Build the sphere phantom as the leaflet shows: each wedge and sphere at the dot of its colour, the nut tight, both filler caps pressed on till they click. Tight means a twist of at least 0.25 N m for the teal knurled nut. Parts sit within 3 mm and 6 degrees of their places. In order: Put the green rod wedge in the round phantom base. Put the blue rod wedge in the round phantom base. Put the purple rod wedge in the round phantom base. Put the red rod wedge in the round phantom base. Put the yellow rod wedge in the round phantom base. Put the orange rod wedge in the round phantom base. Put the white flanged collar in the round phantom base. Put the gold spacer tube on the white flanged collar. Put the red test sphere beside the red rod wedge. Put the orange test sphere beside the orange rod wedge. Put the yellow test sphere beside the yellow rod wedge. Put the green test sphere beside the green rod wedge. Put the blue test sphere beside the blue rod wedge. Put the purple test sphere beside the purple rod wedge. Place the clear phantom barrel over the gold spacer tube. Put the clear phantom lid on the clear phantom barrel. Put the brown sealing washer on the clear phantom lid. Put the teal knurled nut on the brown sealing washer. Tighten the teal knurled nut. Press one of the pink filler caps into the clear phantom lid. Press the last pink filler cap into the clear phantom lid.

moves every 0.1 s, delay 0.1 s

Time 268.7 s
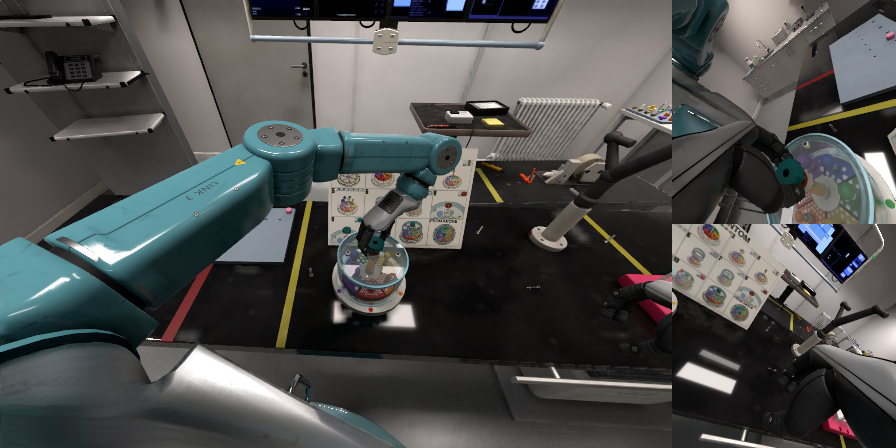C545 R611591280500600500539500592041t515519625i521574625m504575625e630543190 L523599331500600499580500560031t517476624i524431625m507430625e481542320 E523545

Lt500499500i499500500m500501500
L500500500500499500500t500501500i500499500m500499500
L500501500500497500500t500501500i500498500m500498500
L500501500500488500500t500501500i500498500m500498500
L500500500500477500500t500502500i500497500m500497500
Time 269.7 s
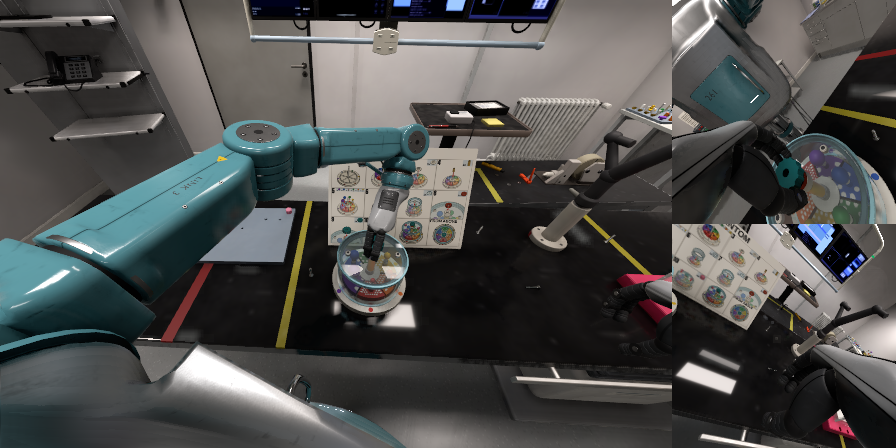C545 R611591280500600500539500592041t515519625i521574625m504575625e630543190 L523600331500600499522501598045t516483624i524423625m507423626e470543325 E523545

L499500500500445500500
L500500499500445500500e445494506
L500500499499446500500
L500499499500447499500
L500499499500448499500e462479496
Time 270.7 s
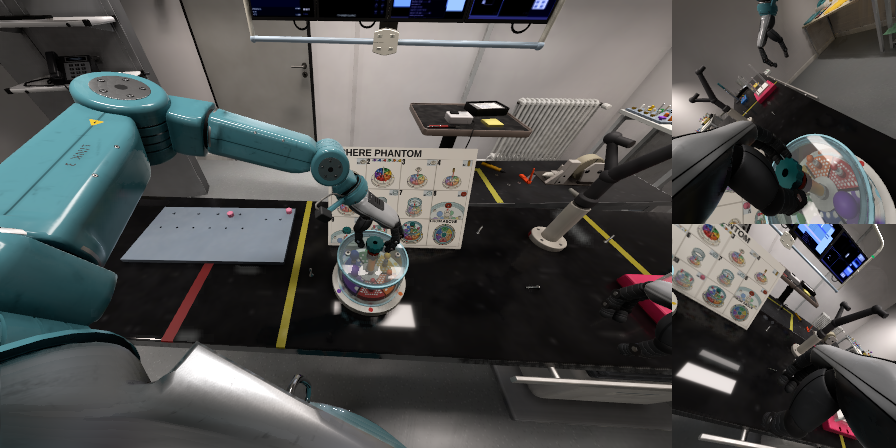C545 R611591280500600500539500592041t515519625i521574625m504575625e630543190 L523600331500600499400500504044t516483624i524424625m507423626e432528327 E523545

L500500498500470500500e497509501
L500500500500468500500e498522503
Re499504500 L501500501500461500500e505525505
L501499501500452501500
L502498501501446500500
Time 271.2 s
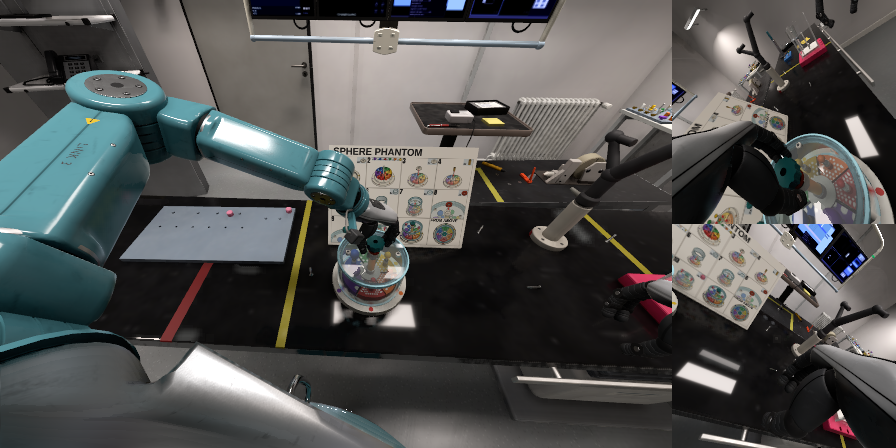C545 R611590280500600500539500592041t515519625i521574625m504575625e630543189 L523599330500600498415499447044t516483624i524424625m507423626e432531327 E523545

L502500500501445500500
L502500500500445501500e551503501
L500501501500445502500e554498497
L500500501500445502500e553499493
L500500500500445502500e550497490
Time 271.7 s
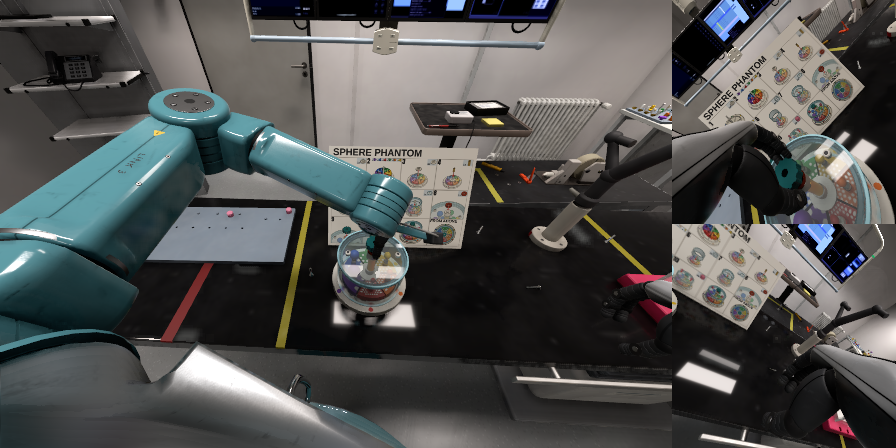C545 R611590280500600500539500592041t515519625i521574625m504575625e630544190 L523599331501600498496498400044t516483624i524424625m507423626e454534328 E523545

L500500499500445502500e546497488
L500501499500445502500e540489486
L500500500500450501500e533486486
L500499500500458501500e525487488
L500499500500474500500
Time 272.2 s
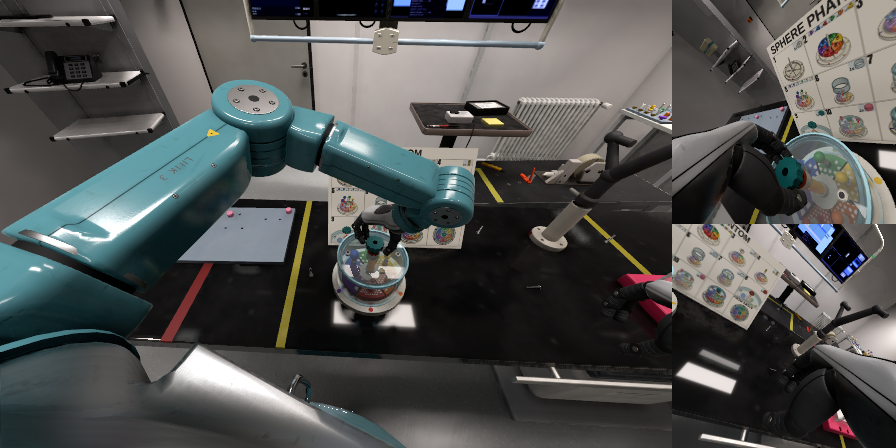C545 R611590280500600500539500592041t515519625i521574625m504575625e630544190 L523600331500600498580499440044t516483624i524424625m507423626e475531322 E523545

Re500500500 L500500500500489500500e507496496
L500501500
hold
hold
L500500500500502500500t500495500i500505500m499505500
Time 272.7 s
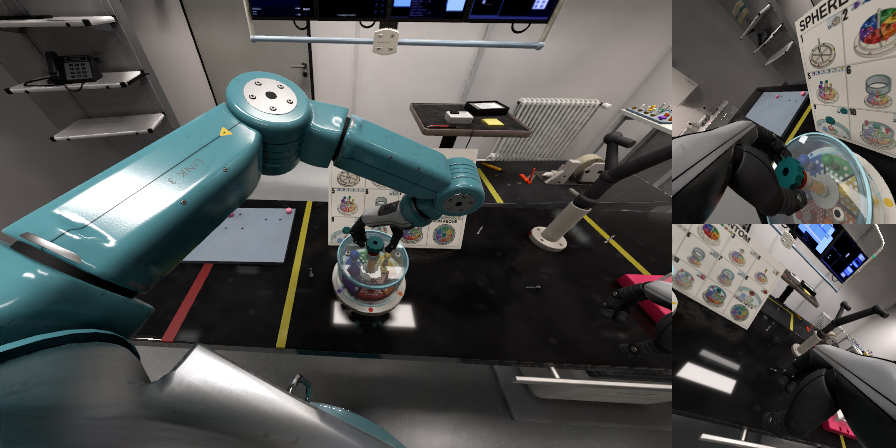C545 R611591280500600500539500592041t515519625i521574625m504575625e630544190 L523600331500600498592499462044t516483624i524424625m507423626e479529320 E523545

L500500500500504500500m499506500
L500500500500507500500t499495500i500505500m500506500
L500500500500511500500t499496500i500499500m500501500
L500500500500523499500t500496500i500499500m500500499
L501500500500537499500t500496499i500504499m500504498
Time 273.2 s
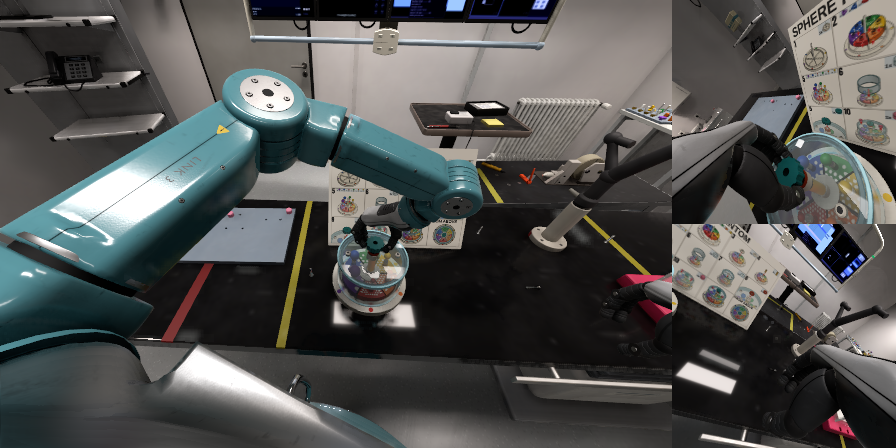C545 R611591280500600500539500592041t515519625i521574625m504575625e630544190 L523600331500600498588499452035t515478624i524427626m506428626e478528320 E523545

L500500500500548499500t501487497i499510498m500510497
L499500499500553499500t501477493i498514497m500515496e470483507
L500499499500556499500t501473491i498513497m500515495
L500499499500557499500t501473491i498513497m499515495e458488507
L500499499500557499500
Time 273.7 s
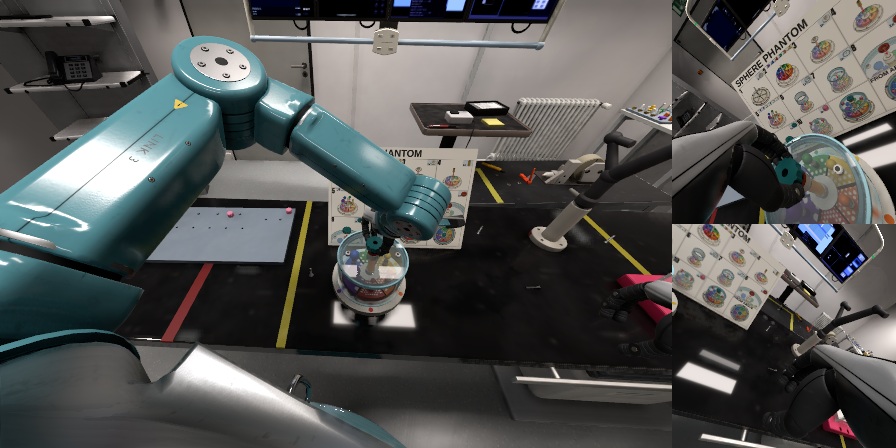C545 R611591280500600500539500592041t515519625i521574625m504575625e630544190 L523600331500600498523498403031t517476624i524430625m506429625e465521324 E523545

L499499499500556499500i499513497e451495504
L499500500500556499500
L499500500500555499500e458496498
L499499500500548499500
L500500500499539500500
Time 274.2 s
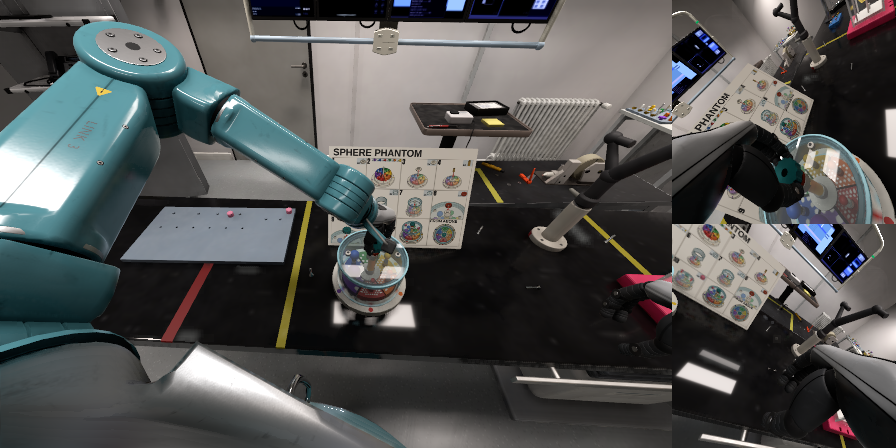C545 R611591280500600500539500592041t515519625i521574625m504575625e630544190 L523600331500600499429499430030t516475624i524430625m505429625e441518326 E523545

L500500499499534500500e501480493
L500500500500530499500t500474491e508479493
L500499501500526499500e500497499
L501499501500523499500e488523507
L501500500500522500500t500477493i498511497m501513496
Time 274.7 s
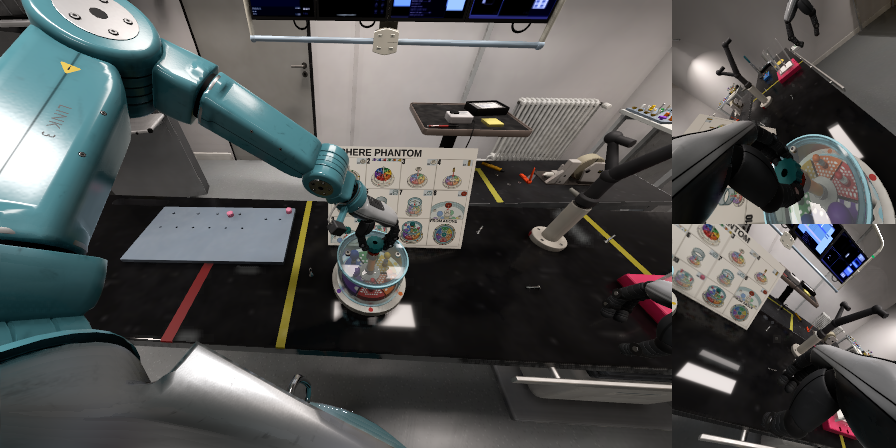C545 R611590280500600500539500592041t515519625i521574625m504575625e630544190 L522600331500600499402500483030t516475624i524431625m505429625e438512323 E523545

L500499500500522500500t499479494i499508498m501511497
L500500500500526500500t500475492i499511497m500513496
L500500501500535500500t499478494i499509498m500512496
L500500500500542499500t500474492i498511497m500514495
L501500500500548499500t501473491i498512497m500515495e527527505
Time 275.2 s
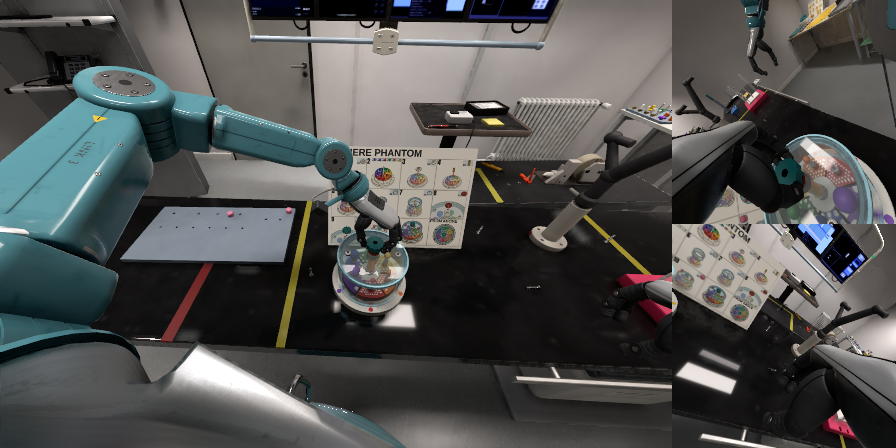C545 R611590280500600500539500592041t515519625i521574625m504575625e630544190 L523600331499600499404500529031t515476624i524431625m506429626e434531328 E523545

L501500500500554499500
L501500500500557499500e553513501
L501499500500558500500
L502499500501558500500
L502499499501558500500e560502487
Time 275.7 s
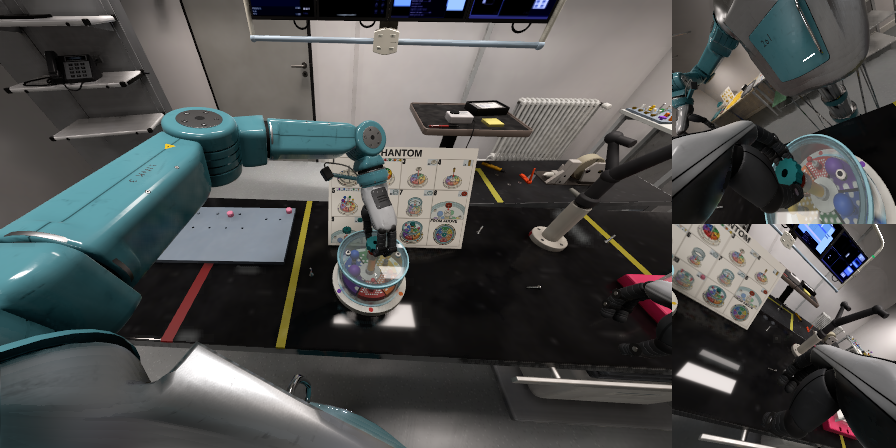C545 R611590280500600500539500592041t515519625i521574625m504575625e630544190 L522599331501600498468502595030t515476624i524431625m507429626e455540328 E523545

L502499499501558500500
L502499499501558500500
L501499499501552501500e533493485
L501499498501545501500
L501499498501529501500
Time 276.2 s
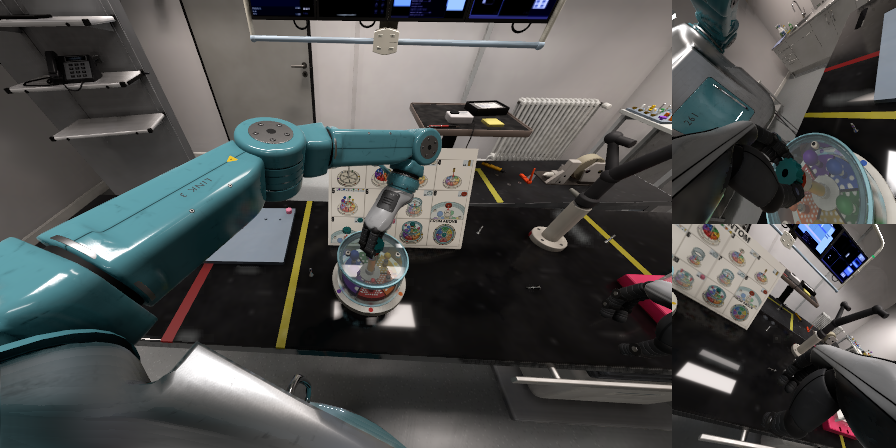C545 R611591280500600500539500592041t515519625i521574625m504575625e630544189 L523600331501600498562501578031t516476624i524431625m507430626e479541321 E523545

hold
L501499498501503501500
hold
hold
Lt499483495i499507498m499509497
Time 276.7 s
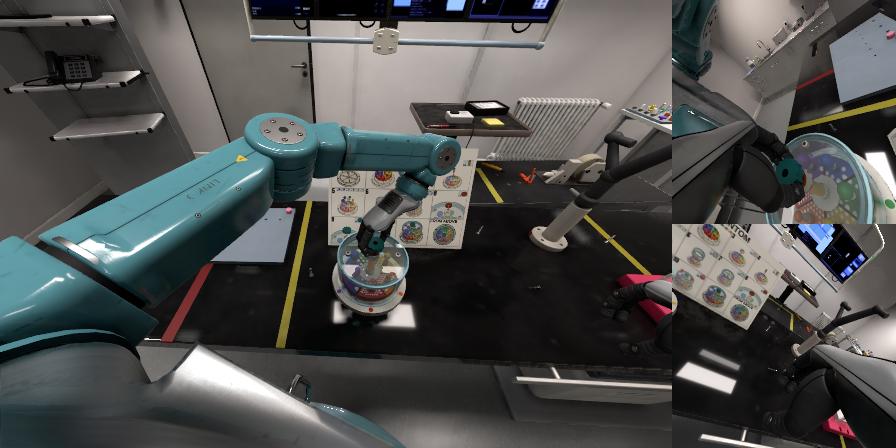C545 R611591280500600500539500592041t515519625i521574625m504575625e630544189 L523600331500600498580501560031t516476624i524431625m507430626e482540319 E523545

L500500498t500497500i500501500m500502500
Lt500501500i500499500m500499500
L501500499501498500500t500501500i500498500m500498500
L501500499501488500500t499501500i500498500m500498500
L500500500500476501500t499502500i500498500m500497500
L499500501500463501500t499505500i499494500m500495500e484504507
L499500501500452501500t499504500
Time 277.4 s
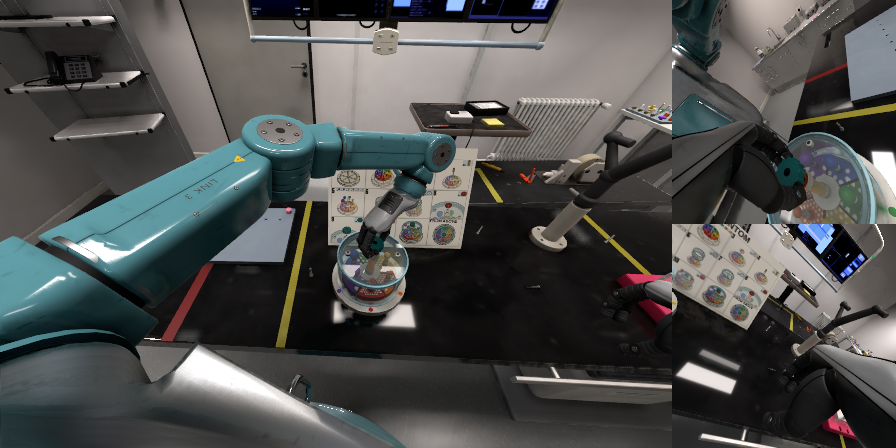C545 R611591280500600500539500592041t515519625i521574625m504575625e630544190 L523600331501600498569501572037t517480625i525428625m507427626e480541321 E523545

L499500500500447501500i499497500e461501515
L499501500500445501500t499500500m500500499
L499500500500445501500e445497513
L499500500500445500500
L499499500500445500500e444493506
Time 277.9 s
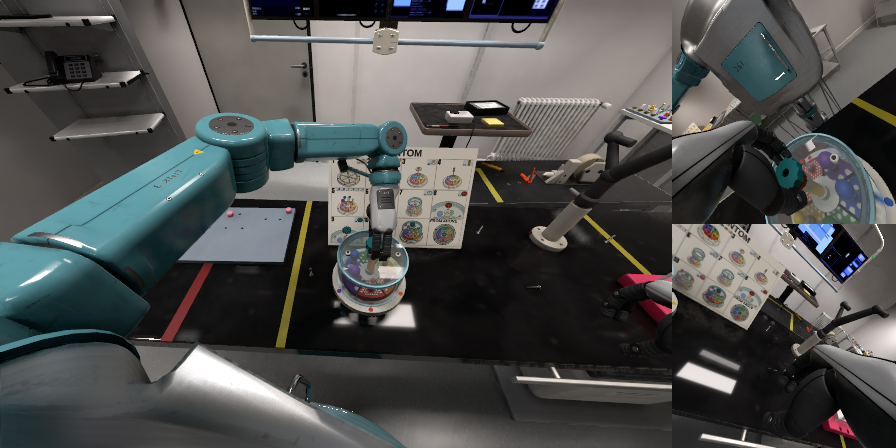C545 R611590280500600500539500592041t515519625i521574625m504575625e630544189 L523600331500600499483501599044t516483625i524423625m507424625e460541327 E523545

L499500499500445500500
L500500499500445500500e454483498
L500500499500447499500
L500499500500456499500e478470494
L500499499500465499500
